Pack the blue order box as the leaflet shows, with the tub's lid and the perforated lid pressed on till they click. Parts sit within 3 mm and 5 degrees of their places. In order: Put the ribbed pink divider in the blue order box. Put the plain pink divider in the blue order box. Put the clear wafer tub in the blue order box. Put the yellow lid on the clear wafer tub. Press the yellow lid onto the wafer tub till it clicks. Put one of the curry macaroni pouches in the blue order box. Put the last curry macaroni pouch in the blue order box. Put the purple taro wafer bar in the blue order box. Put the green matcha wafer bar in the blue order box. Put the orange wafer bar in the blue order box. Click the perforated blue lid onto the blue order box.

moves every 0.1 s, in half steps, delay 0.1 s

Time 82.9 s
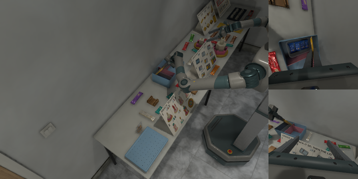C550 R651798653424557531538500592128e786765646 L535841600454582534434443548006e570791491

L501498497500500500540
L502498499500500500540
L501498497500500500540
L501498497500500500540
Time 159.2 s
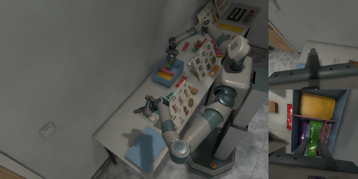C550 R561855631500600500419500558047e639752629 L466796439426564522529500596000e531745341

hold
R500522500
R500548498500502502500
R500580498
R500600498
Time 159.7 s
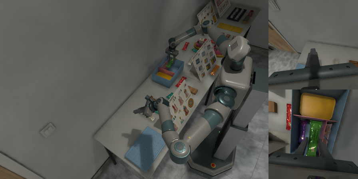C550 R560857631500600500419500559047e638753629 L466796439426564522529500596000e531745341

R500612500e460554486
R502616500
R502604500
R504588499
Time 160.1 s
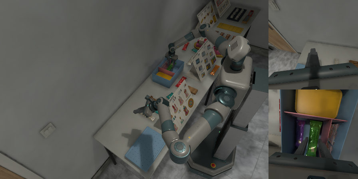C550 R560874631500600500419500559047e633761627 L466796439426564522529500596000e531745341

R502566498
R502550500
R502530500
hold
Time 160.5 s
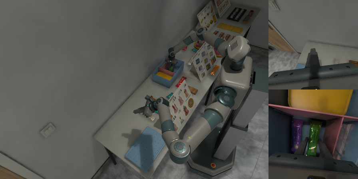C550 R560886631500600500419500559047e629768625 L466796439426564522529500596000e531745341

hold
hold
hold
R502498500500500500514
R502498500500500500507
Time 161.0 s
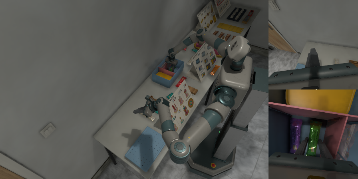C550 R560888631499600500419499559047e629769625 L466796439426564522529500596000e531745341

hold
hold
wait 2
R502490498
R502478498
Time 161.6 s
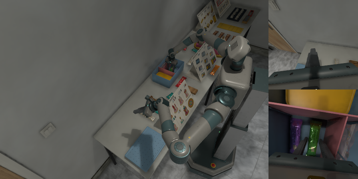C550 R560888631500600500419500559054e629769625 L466796439426564522529500596000e531745341

R502466500
R502460500
R502466500
R502476500
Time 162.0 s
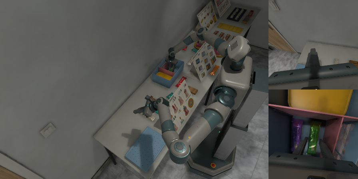C550 R560885631499600500419499559054e630767626 L466796439426564522529500596000e531745341

hold
hold
hold
hold
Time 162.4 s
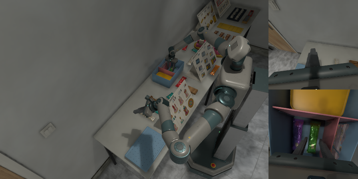C550 R560882631499600500419500559054e631766626 L466796439426564522529500596000e531745341

R514498491500500498460
R526498480500500498460
R537498473500498498464
R541500471
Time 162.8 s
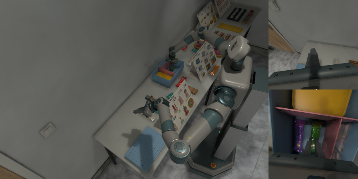C550 R562882629500600500419500559000e632766627 L466796439426564522529500596000e531745341

R537508473
R530520479e504502501
R519534485e495510497
R509538494
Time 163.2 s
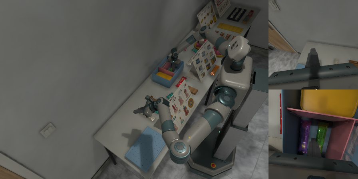C550 R568884626500600500419500558000e636765628 L466796439426564522529500596000e531745341

R498530500
R489516506
R484504512
R482500512
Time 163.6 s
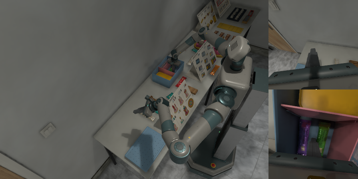C550 R567888626501600500419501558000e634767627 L466796439426564522529500596000e531745341

R482498512
R484498512
R488498511
R492498508
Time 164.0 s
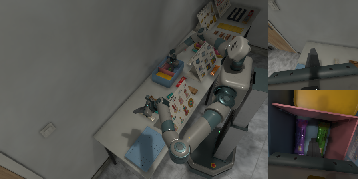C550 R564888628501600500419501558000e631768626 L466796439426564522529500596000e531745341

R495498505
hold
R503490497
R508480492
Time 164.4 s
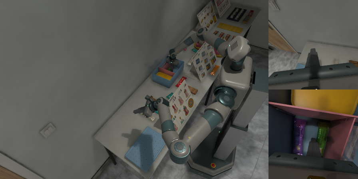C550 R563888629501600500419501558000e630768626 L466796439426564522529500596000e531745341

R510458492
R507436496
R504410499
R502390500
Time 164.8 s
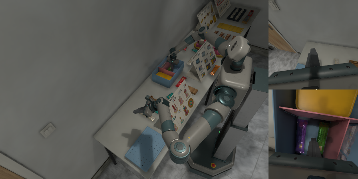C550 R564882628500600500419500558000e633766627 L466796439426564522529500596000e531745341

R502378500
R502376498e527440510
R502390498
R502412498
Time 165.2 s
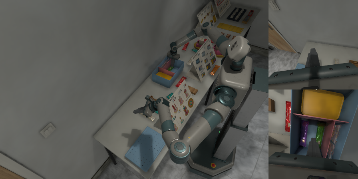C550 R564864628500600500419500558000e639757629 L466796439426564522529500596000e531745341

R502442498
hold
hold
hold
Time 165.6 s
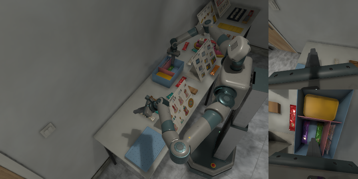C550 R564855628500600500419500558000e641752630 L466796439426564522529500596000e531745341

hold
R502474502502506502540
R504448501505514505540
R510408506510526508540
R521378510511536512527
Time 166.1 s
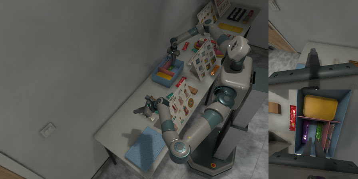C550 R564852628500600501420499560030e643751630 L466796439426564522529500596000e531745341

R538356516514548515500e587448505
R561352525514558517500
R592368535512568518500
R618390544512574518500
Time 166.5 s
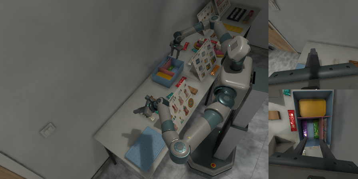C550 R568833630493599508436489576057e656744631 L466796439426564522529500596000e531745341

R642418549510580516500
R658442547508582517500
R669458541506586517500
R675468531506590517500
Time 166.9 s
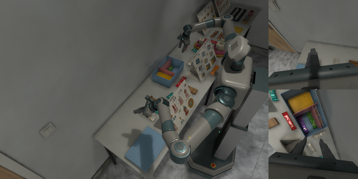C550 R588817637489598518473480594057e680745629 L466796439426564522529500596000e531745341

R678472518503594516500
R679474506503596516500e648560430
R679476495501596514500e639568422
R679478487499598515500e627570417
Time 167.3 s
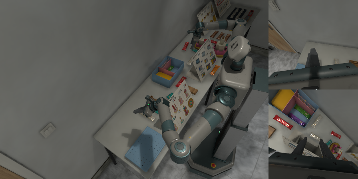C550 R614813641490596525522477595057e706753620 L466796439426564522529500596000e531745341

R678480481497598515500e619568408
R679484475495598515500e619542400
R678490473495598513500e623504391
R679500469492596512500e622474383
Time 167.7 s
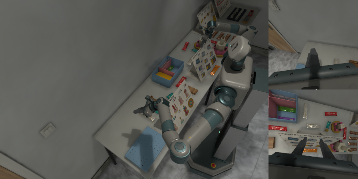C550 R641809639495596529568482571057e727764606 L466796439426564522529500596000e531745341

R676518469492596512500e612480377
R667542469490594512500e597506374
R645578472488592513500e577528385
R620612476487588513500e558546399
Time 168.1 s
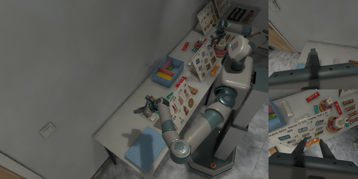C550 R668812635502597525596491528057e745763587 L466796439426564522529500596000e531745341

R586642481485584514500e533554427
R556660486485580514500e515564449
R530670487485574514500e498568472
R514674491482570512500e487572488
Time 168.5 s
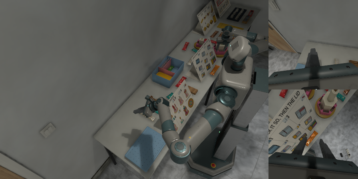C550 R684831632504599516598499482057e751770573 L466796439426564522529500596000e530745341

R504666491482560510500e479572498
R502654491484552510500e476570501
R500626492487540507500e478556503
R501596494489528505500e482546502
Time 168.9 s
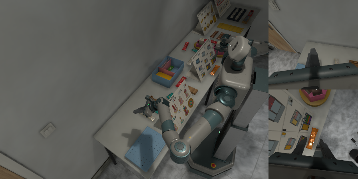C550 R686857631502600505586501450057e749781572 L466796439426564522529500596000e530745341

R501558496
hold
hold
hold
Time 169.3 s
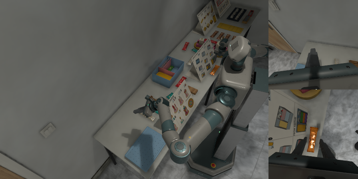C550 R686870630500600500580500439057e746787573 L466796439426564522529500596000e530745341

hold
R505514505
R511532514500502502500
R517554521
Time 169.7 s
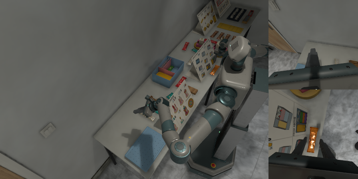C550 R686871630500600500579500439057e746787573 L466796439426564522529500596000e531745341

R520570524e484528503
R517572521
R514568515
R508556508502500500500
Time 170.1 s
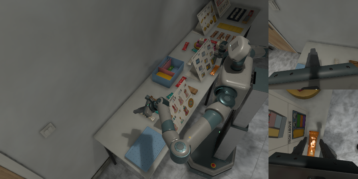C550 R688881634499600500579500439057e744791574 L466796439426564522529500596000e531745341

R505546503
R502530500
hold
hold
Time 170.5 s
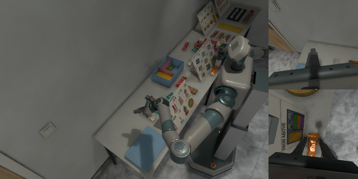C550 R689889635500600500579500439057e742794574 L466796439426564522529500596000e531745341

hold
hold
R502498498500500500460
R502498498500500500460
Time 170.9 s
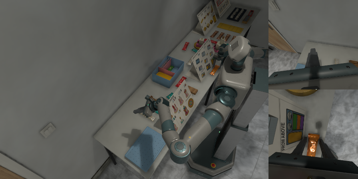C550 R689889635500600500579501439055e742794574 L466796439426564522529500596000e530745341

R502498498500500500460
R502498500500500500490
R500498500500500500490
R500498500500500500490
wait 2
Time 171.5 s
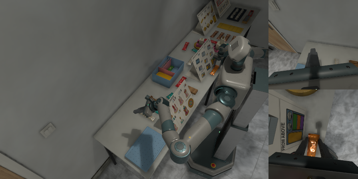C550 R689889635500600500579500439047e742794574 L466796439426564522529500596000e530745341

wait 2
R502476498e505494497
R502452498e511484495
R502416498500494500500e520464498
R502388500500484500500e523450501
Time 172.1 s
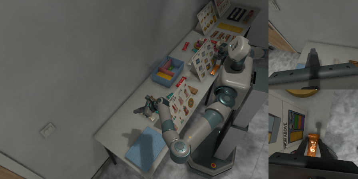C550 R689885635500600501579501439047e743793574 L466796439426564522529500596000e531745341

R502360498500472500500e528428506
R500342498500462500500e526422509
R490330494500454500500e523420511
R481326490498446500500e516424517
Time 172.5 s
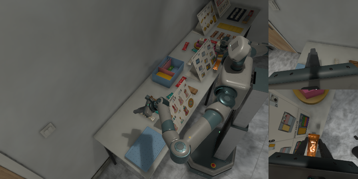C550 R689864635500600501587501450047e747784574 L466796439426564522529500596000e531745341

R463328481498440498500e506428527
R447334473498436498500e494438538
R424346463500432498500e484446549
R404362456500428500500e473436563
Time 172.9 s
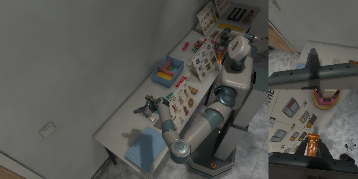C550 R683838632500600501598500480047e749773577 L466796439426564522529500596000e530745341

R384384446500424500500e456428581
R368404439498422500500e441434595
R355420438498420500500e419448608
R345432440498418500500e397460619
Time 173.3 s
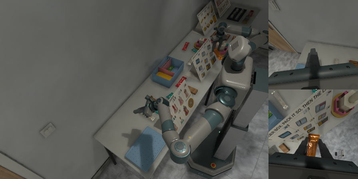C550 R665820625500600501598500519047e744763587 L466796439426564522529500596000e530745341

R341438447498416500500e380464623
R336442454498414500500e360462625
R334444463498414500500e348456619
R334448471498414500500e333454608
